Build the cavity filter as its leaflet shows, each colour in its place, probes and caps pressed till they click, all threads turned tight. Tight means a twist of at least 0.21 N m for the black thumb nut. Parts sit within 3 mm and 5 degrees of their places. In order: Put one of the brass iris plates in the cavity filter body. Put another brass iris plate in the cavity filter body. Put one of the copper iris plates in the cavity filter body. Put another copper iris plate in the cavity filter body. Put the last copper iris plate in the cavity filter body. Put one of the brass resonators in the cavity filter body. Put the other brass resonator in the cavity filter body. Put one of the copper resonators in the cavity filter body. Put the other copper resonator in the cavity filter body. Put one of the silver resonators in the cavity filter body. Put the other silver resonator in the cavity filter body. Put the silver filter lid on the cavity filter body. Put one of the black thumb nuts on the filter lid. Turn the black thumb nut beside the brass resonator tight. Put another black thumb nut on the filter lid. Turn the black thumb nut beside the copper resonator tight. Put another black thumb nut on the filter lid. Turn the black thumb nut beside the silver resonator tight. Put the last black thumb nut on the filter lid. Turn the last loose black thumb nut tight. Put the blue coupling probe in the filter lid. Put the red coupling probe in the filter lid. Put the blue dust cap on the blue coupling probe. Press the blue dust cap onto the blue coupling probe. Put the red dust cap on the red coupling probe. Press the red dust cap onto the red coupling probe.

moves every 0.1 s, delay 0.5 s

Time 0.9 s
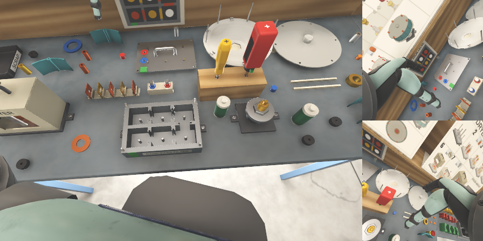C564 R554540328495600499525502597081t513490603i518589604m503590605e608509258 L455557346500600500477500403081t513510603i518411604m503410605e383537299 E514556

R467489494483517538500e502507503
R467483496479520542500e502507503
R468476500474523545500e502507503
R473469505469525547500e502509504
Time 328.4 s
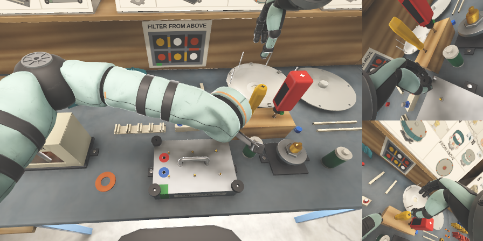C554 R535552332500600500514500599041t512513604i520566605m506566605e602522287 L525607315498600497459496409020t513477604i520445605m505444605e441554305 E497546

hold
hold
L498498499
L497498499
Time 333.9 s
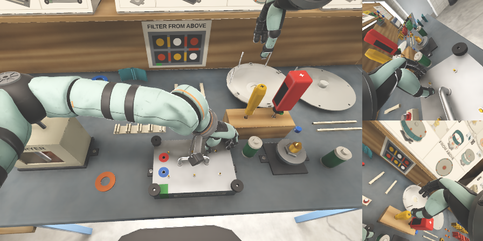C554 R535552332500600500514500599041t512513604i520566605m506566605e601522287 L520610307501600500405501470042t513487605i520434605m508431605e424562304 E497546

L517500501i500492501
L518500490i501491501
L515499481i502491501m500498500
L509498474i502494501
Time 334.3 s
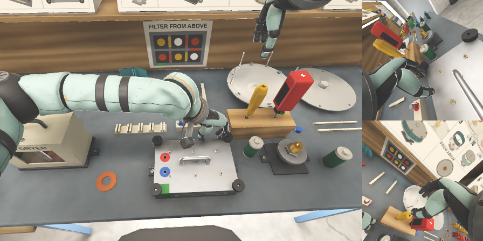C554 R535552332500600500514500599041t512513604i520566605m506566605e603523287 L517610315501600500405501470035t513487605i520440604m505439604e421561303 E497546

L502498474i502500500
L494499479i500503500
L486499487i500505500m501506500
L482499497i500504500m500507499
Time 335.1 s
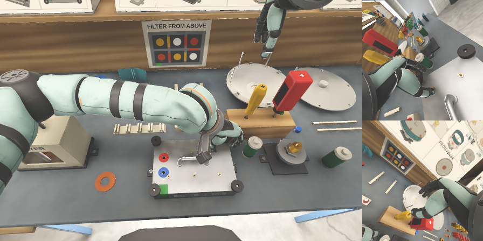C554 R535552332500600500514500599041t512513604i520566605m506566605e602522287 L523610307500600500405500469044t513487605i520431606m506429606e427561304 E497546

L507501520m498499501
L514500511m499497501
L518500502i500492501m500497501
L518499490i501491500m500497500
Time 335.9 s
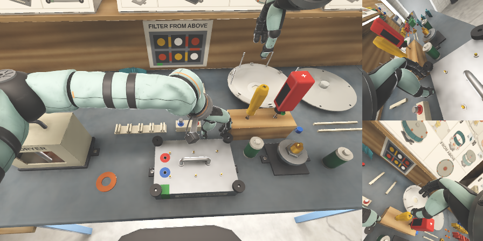C554 R535552332500600500514500599041t512513604i520566605m506566605e603522286 L520610317500600500405500469036t513487605i519441605m505437605e424561303 E497546

L487499487i500504500m501506499
L482499497m501507499
L480499506m500508499
L483499516i500501500m498508499
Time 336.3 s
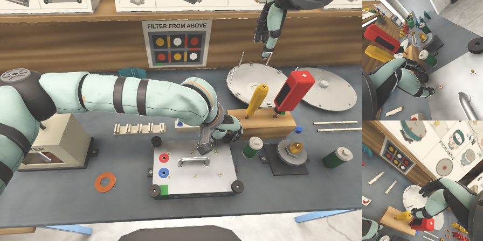C554 R535552331500600500514500599041t512513604i520566605m506566605e602522286 L525610310500600500405500469044t513487605i520430605m504430606e428561304 E497546

L489500523
L499501523
L508500519m499498500
L514499511m500497501
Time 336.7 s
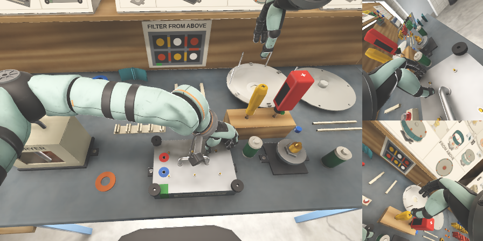C554 R535552332500600500514500599041t512513604i520566605m506566605e602522287 L520610307500600500405500470042t513487605i520434605m508432606e424561304 E497546

L518499501i500493501m500496501
L518499490i501492501
L515499481i502491501
L510498473i502495500
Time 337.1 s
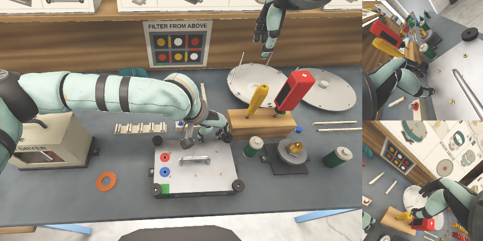C554 R535552332500600500514500599041t512513604i520566605m506566605e603523287 L517610315500600500405500470036t513487605i520440605m505438605e421561303 E497546

L503498473i502501500
L494499478i501503500m501503499
L486499486i500504500m501505499
L481499497m500506499
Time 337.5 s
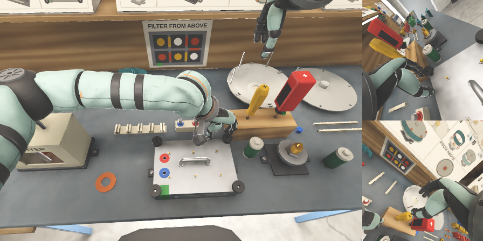C554 R535552331500600500514500599041t512513604i520566605m506566605e602522286 L523611315500600500405500469041t513487605i518431606m505436605e427560303 E497546

L480499507m500505499
L484499517
L490500524
L499500525
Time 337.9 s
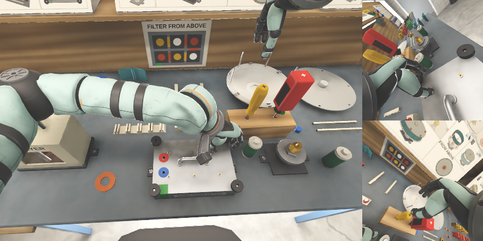C554 R535552332500600500514500599041t512513604i520566605m506566605e602522287 L523611306500600500405500469043t512487605i521431606m506431606e428561305 E497546

L507501521m498498501
L515500512m499498501
L518498501i500495500
L517498489m500498500
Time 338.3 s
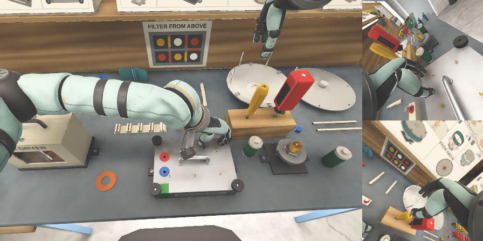C554 R535552332500600500514500599041t512513604i520566605m506566605e602523287 L517610311500600500405500470038t513487605i520434606m507439604e421560304 E497546

L516498482t500499500i501497500m500501500
L515498484t500498500
L514498488i504498501m501501500
L508498494i503501500
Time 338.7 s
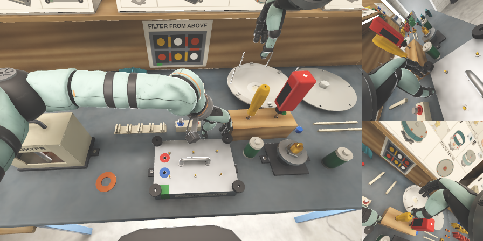C554 R535552332500600500514500599041t512513604i520566605m506566605e602522286 L520611317500600500405500470038t513487605i519437605m505436605e424560303 E497546

Li502501500
Li501501500m501497501
Li500501500
Lm500497501
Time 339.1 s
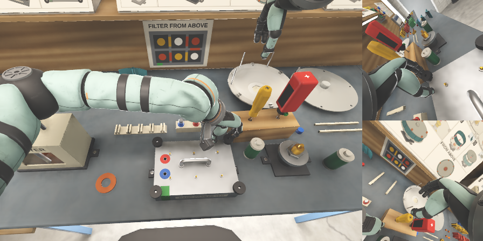C554 R535552331500600499514500599041t512513604i520566605m506566605e603522285 L526611313500600500405500469037t513486605i519435605m504439605e430560303 E497546

L500499499m500497500
hold
Lt500496500i500503500m500502500
Lt500494500i500505500m500505500
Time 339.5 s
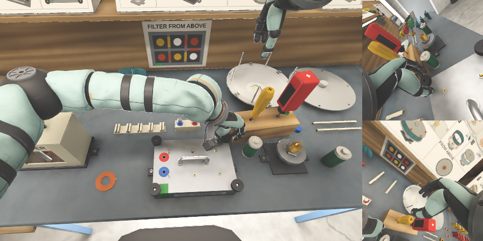C554 R535552332500600500514500599041t512513604i520566605m506566605e602522287 L527611314500600500405500469035t513485605i521436605m506438605e431560305 E497546

Li500505500
Lt500495500i500506500m500505500
Lt500495500i500506500m500505500
Lt500495500i500506500m500505500
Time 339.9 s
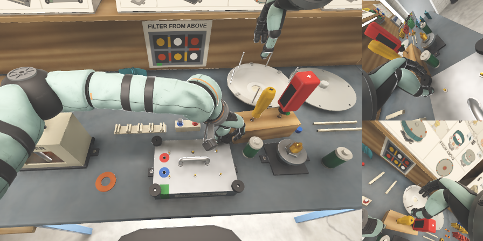C554 R535552332500600500514500599041t512513604i520566605m506566605e602522287 L527611314500600500405500469036t513485605i520436605m506437605e432560305 E497546

Lt500498499i499501499m499501499
Lt500491497i499504498m499504498
Lt501483495i498507498m499508497
Lt502479493i499510497m500510496
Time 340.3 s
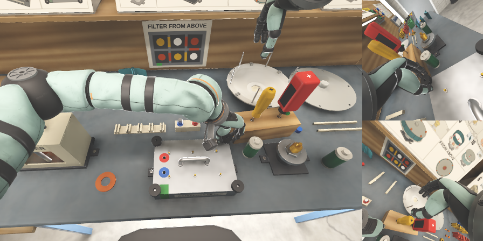C554 R535552332500600500514500599041t512513604i520566605m506566605e602522286 L527611314500600500405500470024t513479605i520443605m506443605e432560305 E497546

hold
Li499511497m500510496
Li498510497
Lt500481493
hold
L499498499500502500500t500487496i499507498m499507497
L499498499500514500500
L499498499500526500500
L499498499500531500500t498485496i499508498
L499498499500533500500t497483495i499510498m501508498
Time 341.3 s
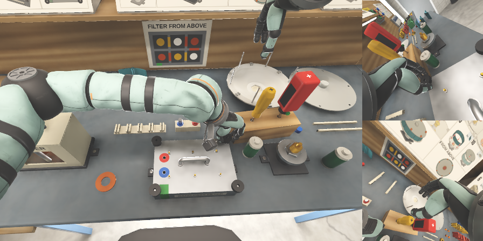C554 R535552332500600500514500599041t512513604i520566605m506566605e602522287 L527611314500600500405500469019t514476604i520445605m506444605e432560305 E497546

L499498497500533500500t497482494i498512497
L499498496500533500500t497482494i498514496m501507498
L499498496500534500500t496482494m500507497
L498498496501534500500t494482494
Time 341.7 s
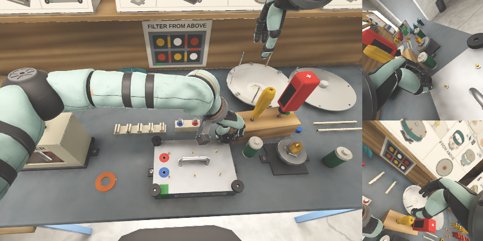C554 R535552332500600500514500599041t512513604i520566605m506566605e602522286 L527611314500600500401500489020t515477604i520444605m505445605e432561305 E497546

L498498495501534500500
L497498495500534500500
L497498496500534500500t491482493m502505498
L497498497501531500500
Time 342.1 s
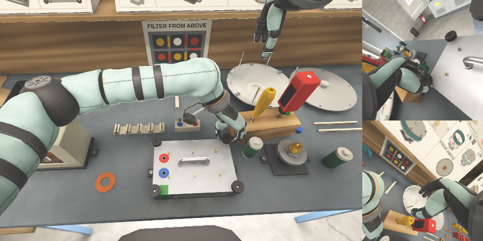C554 R535552331500600500514500599041t512513604i520566605m506566605e602522286 L527611314499600500407500538019t517476604i519443606m505447605e437565303 E497546

L499498498501519501500t489482493i499510497
hold
hold
hold
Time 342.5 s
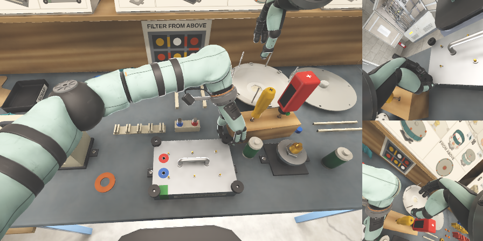C554 R535552331500600500514500599041t512513604i520566605m506566605e601522286 L527611314500600500437501578018t519476604i520444606m504447605e449566302 E497546

L499498499501512500500
L499498499501522500500t494487496i500507498m500506498
L500498499500516500500t496496499i500502499m500503499e521489494
Lt500502501i500497501m499501500
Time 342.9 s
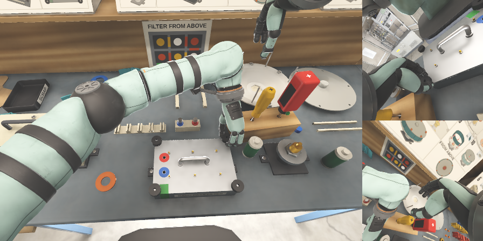C554 R535552332500600500514500599041t512513604i520566605m506566605e602522287 L527611314500600500462500592018t519476604i520445605m505446605e458564301 E497546

Lt499503501i500496501m500499500
L500498499501500501500t498504500i499496500
L500498499t497504500i500497500m500498500
Lt496507500i500494500m500494500
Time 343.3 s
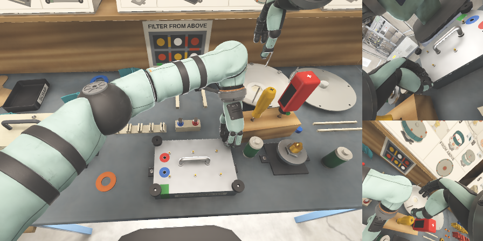C554 R535552332500600500514500599041t512513604i520566605m506566605e602522287 L527611314501600500477500597016t520474604i520447605m505444605e464563299 E497546

Lt494510500i500492500m500491499
Lt494508500i500493500
Lt495504500m500496500
hold
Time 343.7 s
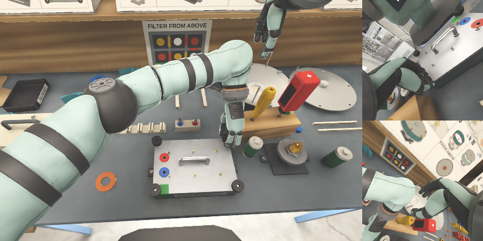C554 R535552332500600500514500599041t512513604i520566605m506566605e602522286 L527610314500600500482500598021t522477604i520444606m505443606e465561299 E497546

hold
Lt499500500
hold
Le502496500
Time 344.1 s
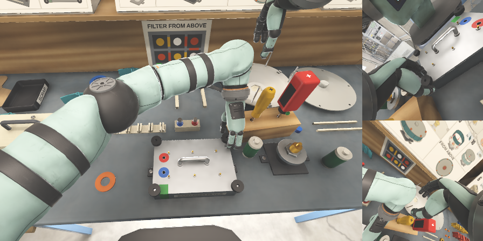C554 R535552332500600500514500599041t512513604i520566605m506566605e602522287 L527610314500600500482500598038t516486604i520436605m505436605e465561299 E497546

L498496499
L498495499
hold
L499498498
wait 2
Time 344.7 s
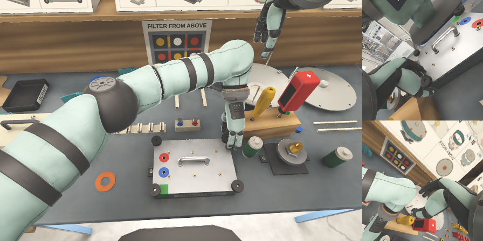C554 R535552332500600500514500599041t512513604i520566605m506566605e602522286 L527610314500600500482500598040t513487604i520435605m505434606e465560299 E497546

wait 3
L499498498
hold
hold
R507498491
R516498483 L499497498
R523498477 L499490497
R525499475 L498482498500499500500
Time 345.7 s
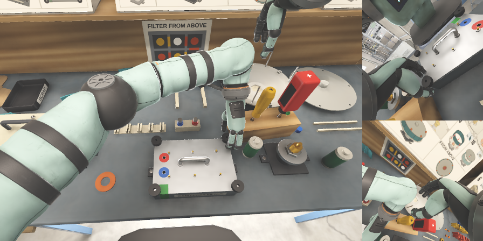C554 R535552332500600500514500599041t512513604i520566605m506566605e602522286 L527609314500600500482500598040t513487604i520435605m505434606e465559299 E497546

R523499477 L493478499500493500500e487495506
R518498481 L488477500500487500500e474498509
R510498488 L482478501500484499500
R504499494 L478480502500483499500
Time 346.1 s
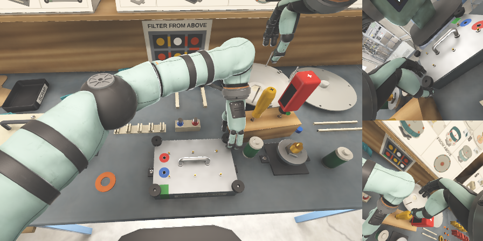C554 R540552327500600500514500599041t512513604i520566605m506566605e606522282 L527609313500600500482500598040t513487604i520435605m505434606e465559299 E497546

L475482503499483500500
L473484503499483500500
R500498498 L470485502499483500500
L468486503499483500500
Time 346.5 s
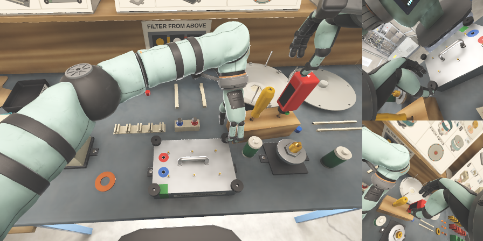C554 R549552318500600500514500599041t512513604i520566605m506566605e614522270 L524599314500600501469499595040t513487604i520435605m505434606e457556302 E497546

L467488504500483500500
L465490504500483500500
L464490504499483500500
L463491504499483500500
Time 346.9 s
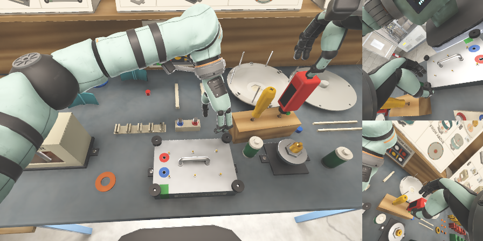C554 R551552317500600500514500599041t512513604i520566605m506566605e616522267 L513592315500600501445500583040t513487604i520435605m505434606e440554305 E497546

L463492503499483500500
L463492503500483500500
L463492503500483500500e464491481
L463493504499483501500
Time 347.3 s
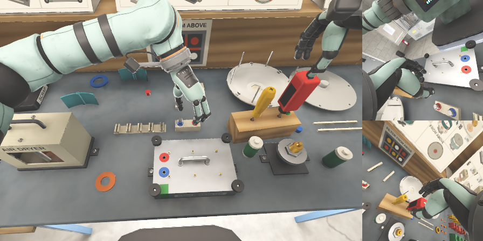C554 R551552317500600500514500599041t512513604i520566605m506566605e616522267 L498587318500600501424500565040t513487604i520435605m505434606e420552304 E497546

L464493503499483501500
L465493503500483500500
L465493504500483500500
L465494503500483500500
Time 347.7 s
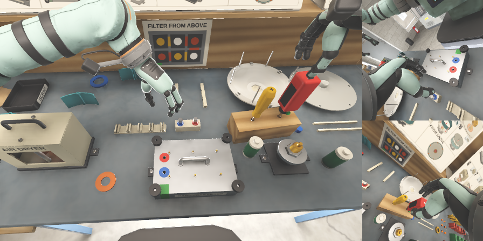C554 R551552317500600500514500599041t512513604i520566605m506566605e616522267 L482584319501600500410500543040t513487604i520435605m505434606e402551297 E497546

L465494502500483500500
L466494502500483500500
L466494503500483500500
L466495503500483501500
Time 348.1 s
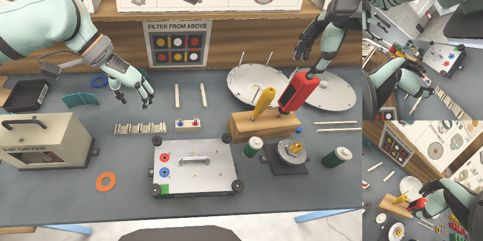C554 R551552318500600500514500599041t512513604i520566605m506566605e616523267 L466582322501600500401500517040t513487604i520435605m505434606e387547287 E497546

L466495503500483501500
L466495503500483500500
L467496503500484500500
L469497503500486500500
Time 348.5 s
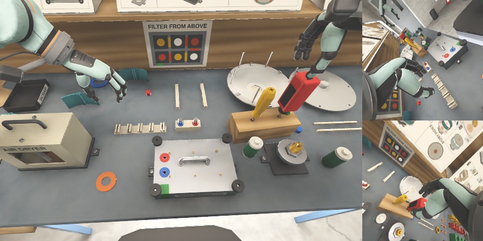C554 R551552318500600500514500599041t512513604i520566605m506566605e616523268 L451580323501600500400501490040t513487604i520435605m505434606e376544275 E497546

L477497502500489500500
L485497501500493501500
L493498501500497501500
hold
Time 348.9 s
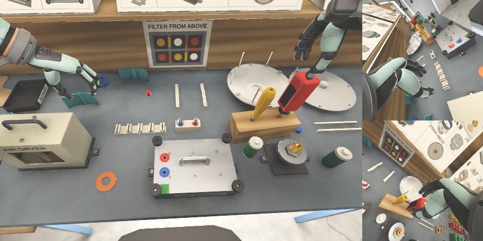C554 R551552318500600500514500599041t512513604i520566605m506566605e616523268 L435578325501600500407501464040t513487604i520435605m505434606e369540263 E497546

hold
hold
L500498498
hold
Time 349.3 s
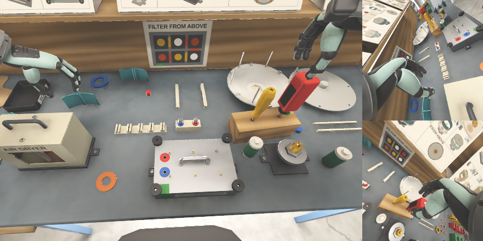C554 R551552318500600500514500599041t512513604i520566605m506566605e617523268 L426578327500600500413500451040t513487604i520435605m505434606e366538255 E497546

hold
R499498499
hold
hold
R501499498
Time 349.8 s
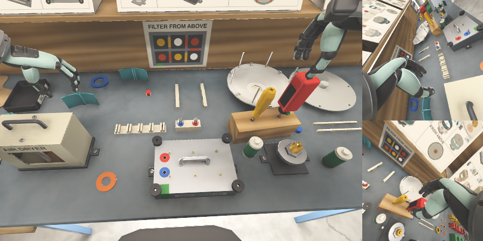C554 R551552318500600500514500599041t512513604i520566605m506566605e616523268 L426578327500600500413500451040t513487604i520435605m505434606e366538255 E497546

hold
R496503501500498500500t500505500i500495500m500495500
R487510505500495500500
R478517509500493500500i500495500
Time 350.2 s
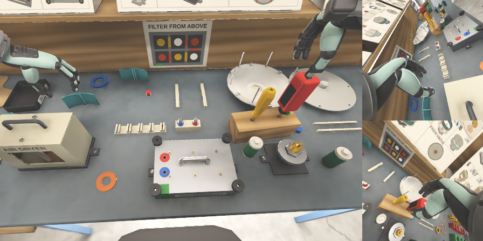C554 R551552318500600500514500599041t512513604i520566605m506566605e616522268 L426578327500600500413500451040t513487604i520435605m505434606e366538255 E497546

R471524511500490500500t500504500i500496500m500496500
R467529511500488500500t500501500i500499500m499500500
R466532509501488501500t501507499i499496499m500497499
R467532507501488501500t500499500i500499500m499500500
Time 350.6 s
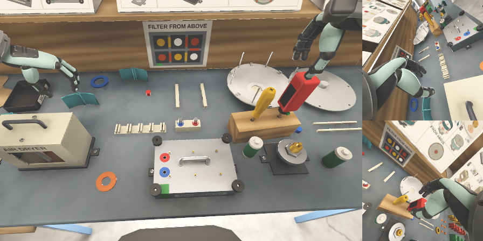C554 R550553318500600500513500599039t513513604i520565605m506565605e616523269 L426578327500600500413500451040t513487604i520435605m505434606e366538255 E497546

R467532506500488501500t500506499i499496499m500496499
R467534506500488501500t500499501i500501501m500499501
R467534506501488501500t500505500i500498500m500498500
R468534506501488501500t500498501i500502501m500501501e479537520
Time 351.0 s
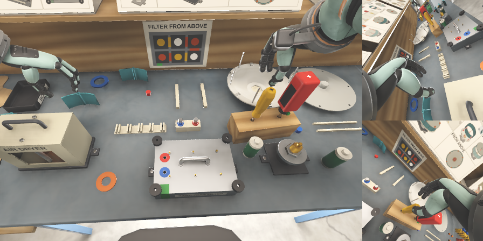C554 R538564323501600499498501600029t513518604i520560605m506560605e610528281 L426578327500600500413500451040t513487604i520435605m505434606e366538255 E497546

R468534506501487500500i500501500e478539517
R469535506501487500500 L501498499
R469535506501488501500
R472533505500489501500
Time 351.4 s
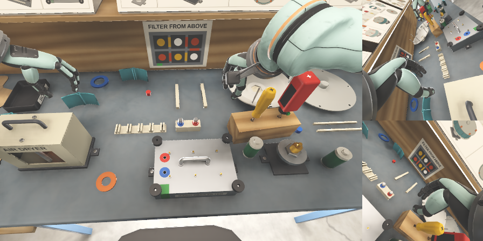C554 R523579326501600499480501598023t513522604i520557605m505558604e602539293 L426578326500600500413500451040t513487604i520435605m505434606e366537255 E497546

R476529505500490501500
R482523504501492501500
R488516502501495501500
R494508500501497500500
